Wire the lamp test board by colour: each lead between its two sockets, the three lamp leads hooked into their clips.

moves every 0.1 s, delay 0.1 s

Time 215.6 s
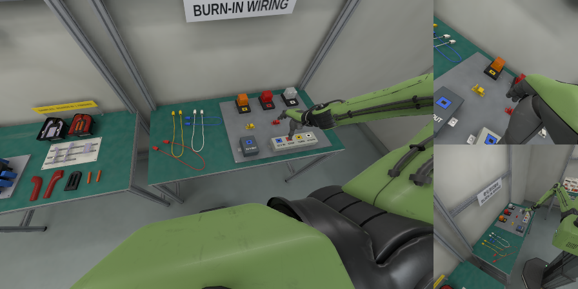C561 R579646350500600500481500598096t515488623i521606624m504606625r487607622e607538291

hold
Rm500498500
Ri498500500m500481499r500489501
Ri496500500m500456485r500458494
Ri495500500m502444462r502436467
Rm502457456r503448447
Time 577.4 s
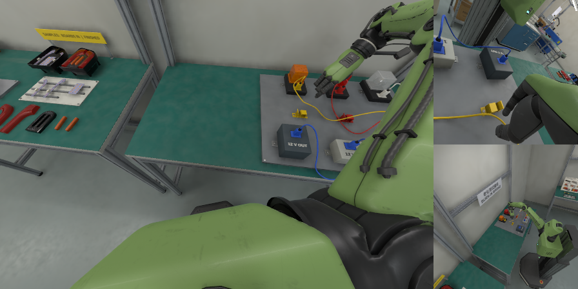C561 R595601354490599509422498438009t515530625i515564625m507544574r490540566e589532307

R496505491501484508500
R497509494504486507500
R497514496506489506500
R499522498507494504500
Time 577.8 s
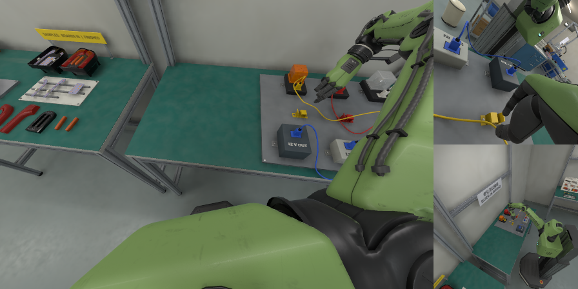C561 R593604351478597509437493423009t515530625i515564625m507544574r490540566e589534308

R500527498507499501500
R500520499505501500500
hold
hold
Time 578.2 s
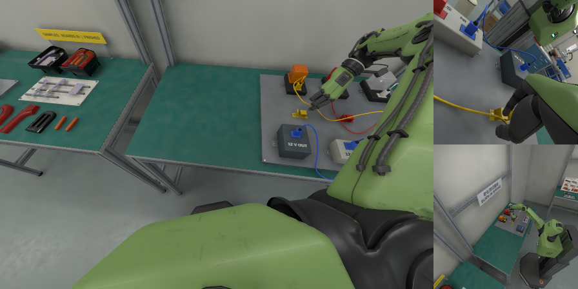C561 R593612351475595516439498421009t515530625i515564625m507544574r490540566e591535307

hold
hold
Rt500505500i500496500
Rt500506500
Rt500506500i500495500
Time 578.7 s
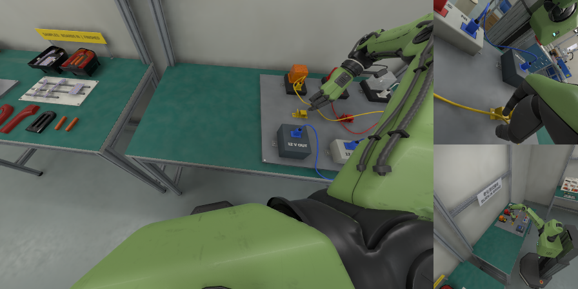C561 R593612351475595516439498421006t515532625i515562625m507544574r490540566e591535307

Rt500506500i501495500
Rt500505500i501495500
Rt500505500i501495500
Rt500506500i500495500
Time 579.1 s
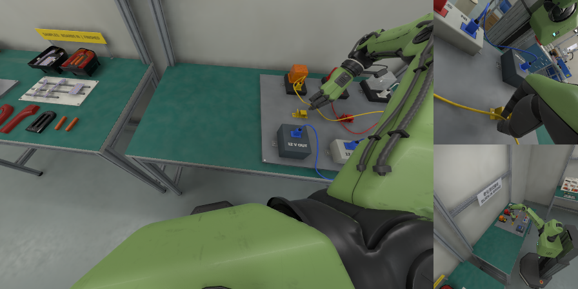C561 R593612351475595516439498421000t515539625i516556626m507544574r490540566e591535307

Rt500506500i500495500
Rt500507499i501494499
Rt500507499i501493498
Rt500506498i501494498
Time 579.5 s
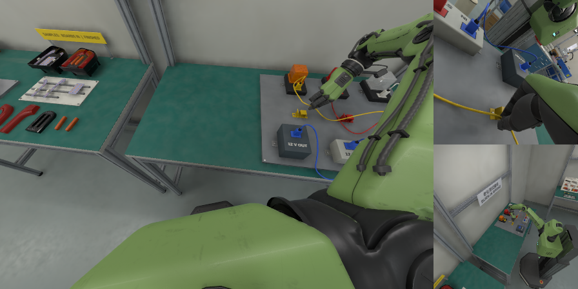C561 R593612351475595516439498421000t515540626i516555626m506544574r490540566e591535307

Rt501512496i502488496m500500498r500500498
Rt501512496i502487496m500500497r500500497
hold
Rm500500497r500500497
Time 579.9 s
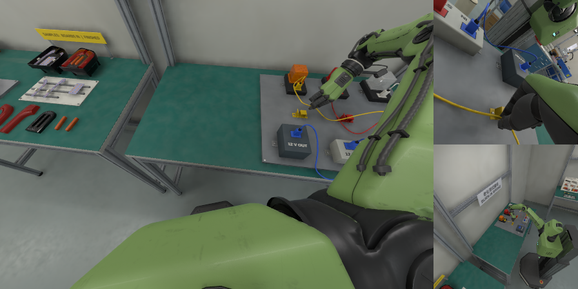C561 R593612351475595516439498421000t515541626i516553626m507544572r490540564e591535307

Rm500500497r500500497
Rm500500497
Rm500500497r500500497
Rm500500497
Rm500500497r500501498
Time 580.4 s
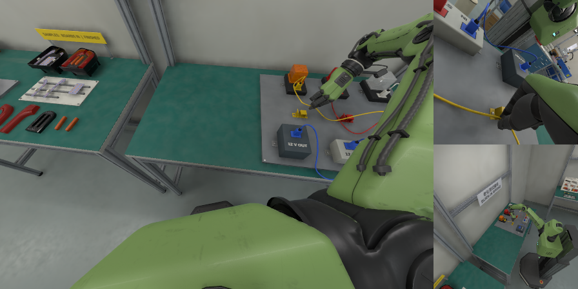C561 R593612351475595516439498421000t515541626i516553626m507544567r490540559e591535307

R498499499498502499500m500500497
R496498499496503497500r500501499
R495497500494505496500r500501499
R495497499493506495500r500501499
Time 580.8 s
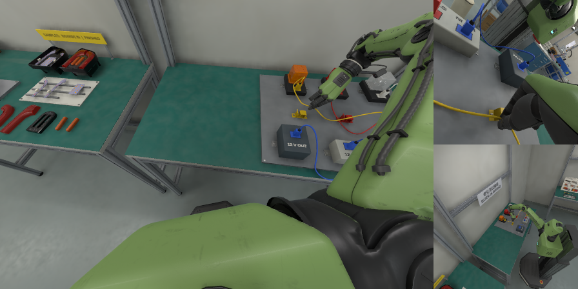C561 R592613351479597513436496423000t515541626i516553626m507544564r490541558e590535308

R496499498492508496500
R497499497492510496500
R496498495492513496500
R494497493493516497500
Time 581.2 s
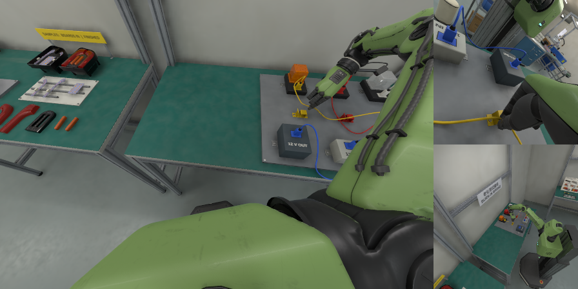C561 R591611349486599504425492434000t515541626i516553626m507544564r490542557e589533308

R490498491495518499500
R488498491497519501500
R488498491496519501500
R489500492495519501500
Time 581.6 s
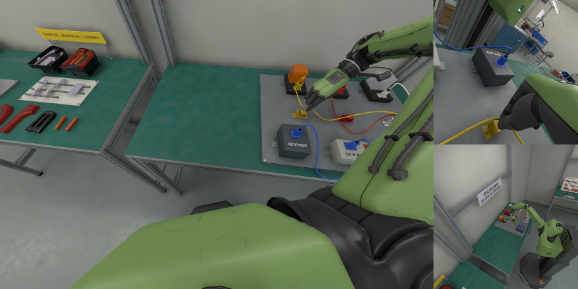C561 R586610346487599501411489456000t515541626i516553626m507544564r490542557e595529301

R491501492493518501500
R493503492493518501500
R495503492493516501500
R496503493493514501500
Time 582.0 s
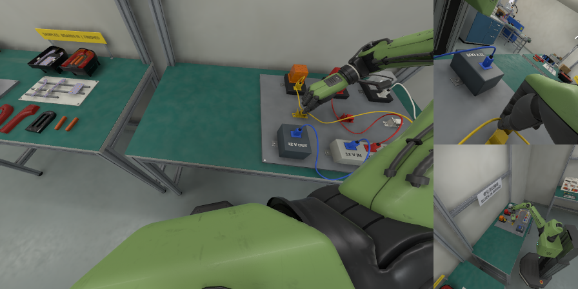C561 R583612342485599494403484481000t515541626i516553626m507544564r490542557e601529295

R497502495494511501500
R497503496496508501500
R499502499498504501500
hold
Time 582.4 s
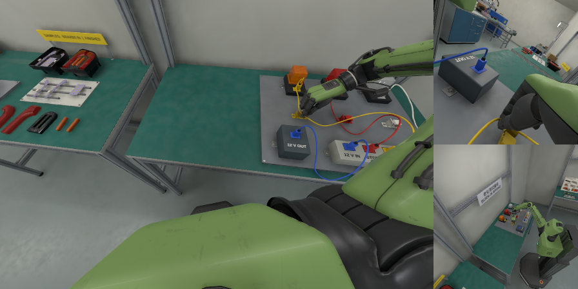C561 R582613341483598490402483494000t515541626i516553626m507544564r490542557e603530293

hold
hold
R499503500500500500500
R499508499501500500500
R499512499502500499500
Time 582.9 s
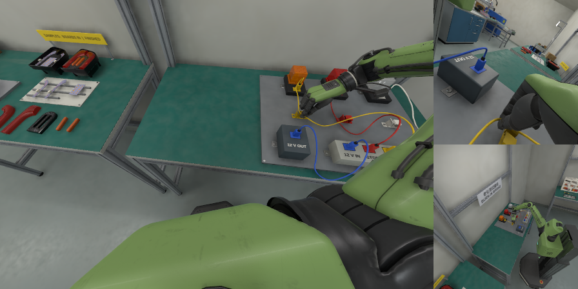C561 R582614341483598491402483494000t515541626i516553626m507544564r490542557e603531293

R499514499502500499500
R500513500502501498500
R500511501502501498500
R503507501
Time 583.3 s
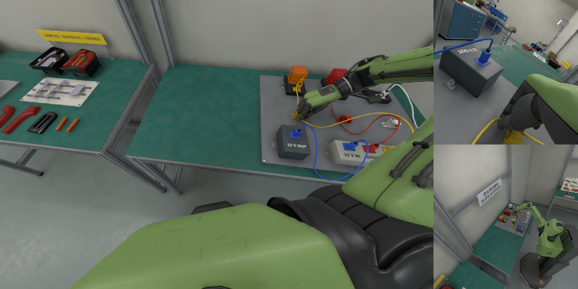C561 R582620341486599494401485495000t515541626i516553626m507544564r490542557e604532293

R506503500501500500500
R510503500
R512503499
R513503498
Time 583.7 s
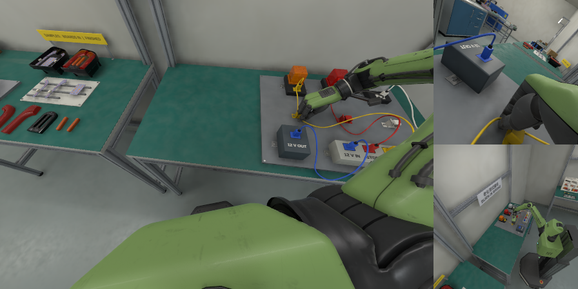C561 R585620341486599495401486494000t515541626i516553626m507544564r490542557e605533293

R512502498499500501500
R509499499
R505496500499500501500
R502496500499500501500
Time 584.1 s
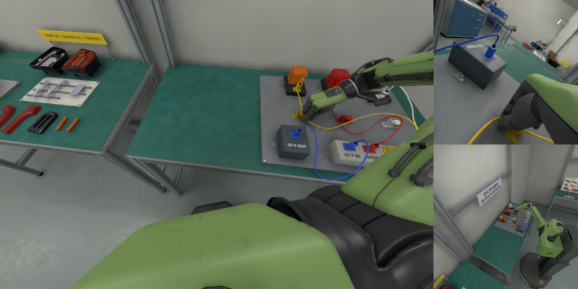C561 R589620340485599494401485494000t514541626i516552626m507544564r490542557e605534292

hold
R499499500
hold
R500499500
R500499499499499501500t501507498i501495498m500500502r500500502
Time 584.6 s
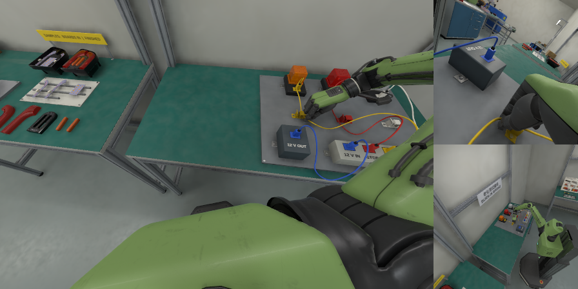C561 R589619340485599494401484495000t514541626i516552626m507544564r490542557e605534292

R501498497t501497499i500504500m500500506r500499505
R502497497499500502500t501491499i499511500m500499509r500499505
R503493497499500502500t500490498i498513499r500499506
R504487499498499503500t501491498i498512498m500500505r500499505
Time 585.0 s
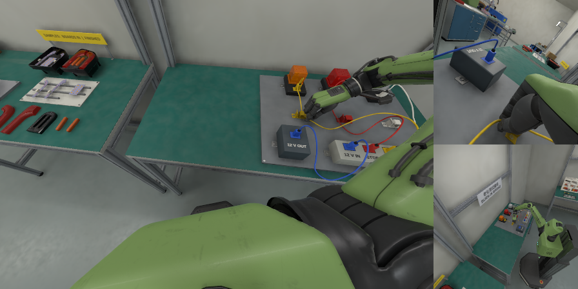C561 R589618339483598493402482494000t515535625i516557626m507543571r490541562e606535292

R505477502498499503500t500496499i499506499
R505464506498499503500i500501501
R505456507i500499501
R504469504
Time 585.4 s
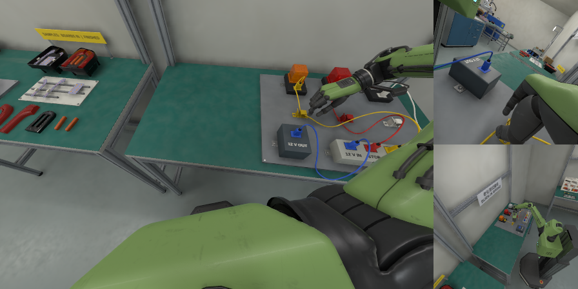C561 R591605341479597490403478493010t515529624i515565625m507544574r490540566e605531291

R502488501499500500500
hold
hold
R503481505503500500500
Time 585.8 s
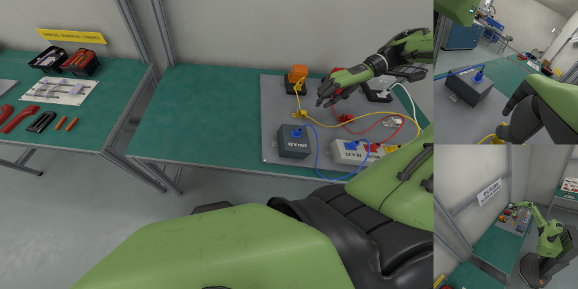C561 R592600341479597489403478494009t515529624i515564626m507544574r490540566e604530291

R507462511505500499500
R511453516508500497500
R513455518510501496500
R515455519511502495500
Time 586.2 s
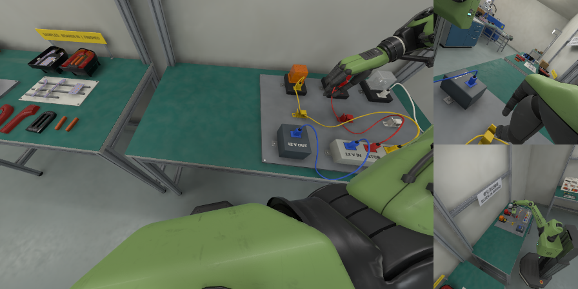C561 R596586347481598497402481492009t515529624i515564626m507544574r490540566e603524290

R516455518511502494500
R515455517511502493500
R513457515511502493500
R509472509507502496500
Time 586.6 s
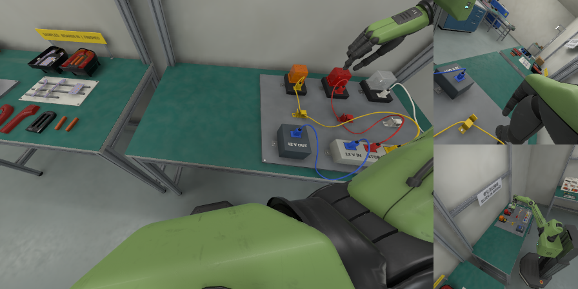C561 R602567354490599513401491493009t515529624i515564626m507544574r490540566e599518291

R504489503
R501500501500500500500
R500501501
hold
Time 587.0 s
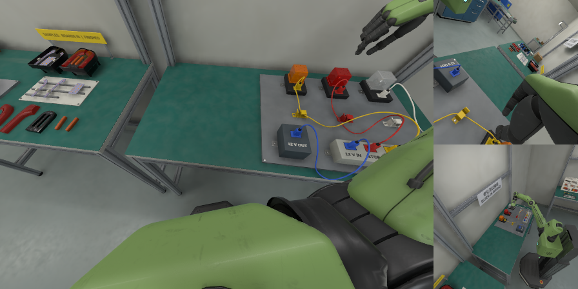C561 R604562356492598518400493493009t515529624i515564626m507544574r490540566e599518291

R499504500
R500512500e501510500
R500521500e501519500
R500528500e501525500
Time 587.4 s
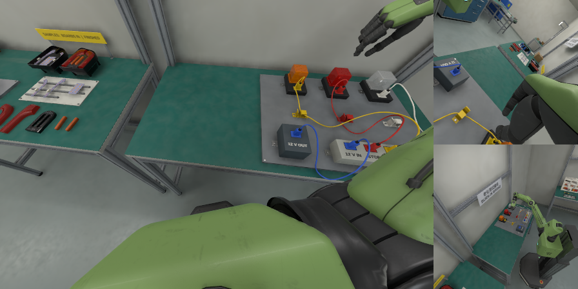C561 R604564356492598518400493493009t515529624i515564626m507544574r490540566e599519291

R500526500e501524500
R500523499e500523500
R499521499e500522500
R499522500e500523500
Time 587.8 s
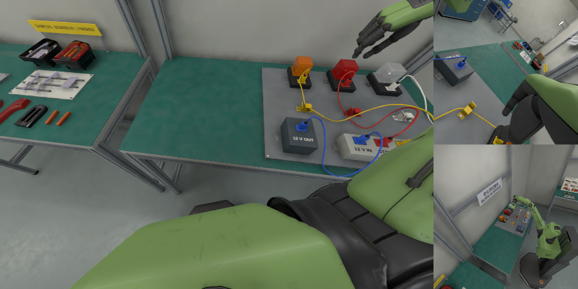C561 R604565356492598517400493493009t515529624i515564626m507544574r490540566e599520291

R500521500e500522500
R500515500e499520500
R500507500
R499501500
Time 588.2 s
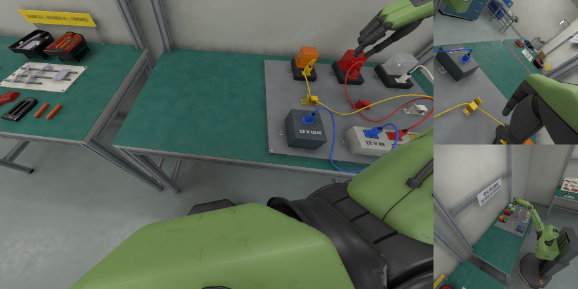C561 R604563356492598518400493493009t515529624i515564626m507544574r490540566e599518290

hold
hold
hold
R516507504500505496500
